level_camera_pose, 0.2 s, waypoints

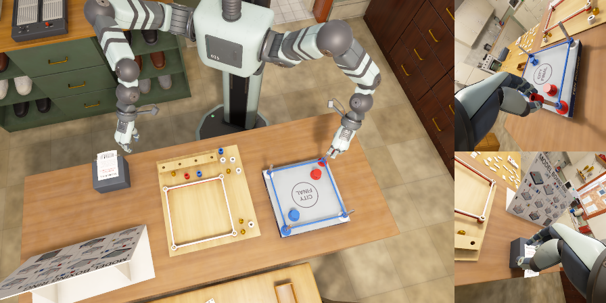R -341 944 442, 0 100 -1, -38 0 -93, 18, tips 13 18 104, 13 61 105, 5 36 62, -8 34 56. L 365 983 435, -2 100 -3, 40 4 92, 14, tips 13 -27 104, 19 -53 105, 5 -53 105, -9 -36 47. Base. Camera 1137, -1 92 40, 100 1 0
R415736360500600499462500407018t500500500i500500500m500500500r500500500 L591746359498600497540504592014t500500500i500500500m500500500r500500500 B500500500

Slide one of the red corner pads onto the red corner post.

R415736360500600499462500407019 L591750359498600497540504592000t501491497i500503499m500505498
